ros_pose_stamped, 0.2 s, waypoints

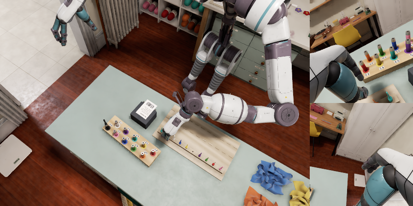R 750 -291 586, 0 0 -100, 98 -20 -1, 119, tips 21 -13 152, 30 130 154, 6 130 155. L 663 171 132, 9 -11 -99, -98 -16 -7, 8, tips 21 -38 153, 23 -79 155, 9 -55 93. Base. Camera 1027 415 1242, -35 -33 -87, -70 72 1
right_pose: {position: {x: 0.7498, y: -0.2912, z: 0.5861}, orientation: {x: -0.775, y: -0.632, z: 0.001, w: 0.003}}
right_gripper: {position: 0.1190}
right_thumb: {thumb_x: 0.0214, thumb_y: -0.0135, thumb_z: 0.1519}
right_index: {index_x: 0.0299, index_y: 0.1296, index_z: 0.1536}
right_middle: {middle_x: 0.0058, middle_y: 0.1303, middle_z: 0.1545}
left_pose: {position: {x: 0.6629, y: 0.1706, z: 0.1319}, orientation: {x: 0.759, y: -0.647, z: 0.070, w: 0.014}}
left_gripper: {position: 0.0081}
left_thumb: {thumb_x: 0.0214, thumb_y: -0.0381, thumb_z: 0.1535}
left_index: {index_x: 0.0233, index_y: -0.0786, index_z: 0.1550}
left_middle: {middle_x: 0.0089, middle_y: -0.0547, middle_z: 0.0934}
base: {forward: 0.0000, left: 0.0000, turn_left: 0.000}

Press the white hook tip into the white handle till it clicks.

right_pose: {position: {x: 0.7499, y: -0.2915, z: 0.5860}, orientation: {x: -0.775, y: -0.632, z: 0.001, w: 0.002}}
right_thumb: {thumb_x: 0.0213, thumb_y: -0.0134, thumb_z: 0.1520}
right_middle: {middle_x: 0.0057, middle_y: 0.1302, middle_z: 0.1545}
left_pose: {position: {x: 0.6337, y: 0.2011, z: 0.1185}, orientation: {x: 0.761, y: -0.645, z: 0.068, w: 0.016}}
left_gripper: {position: 0.0080}
left_thumb: {thumb_x: 0.0214, thumb_y: -0.0378, thumb_z: 0.1535}
left_index: {index_x: 0.0231, index_y: -0.0786, index_z: 0.1550}
left_middle: {middle_x: 0.0088, middle_y: -0.0546, middle_z: 0.0930}
